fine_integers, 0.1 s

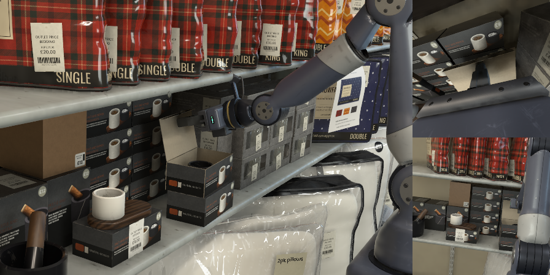R 93 -545 212, 6 -96 -28, -100 -6 1, 0. Camera 1277 176 515, -85 -47 -24, -50 87 6
9302,-54475,21152,14755,-13735,10909,0

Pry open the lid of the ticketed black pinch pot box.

9483,-57317,19946,15372,-14337,10427,8
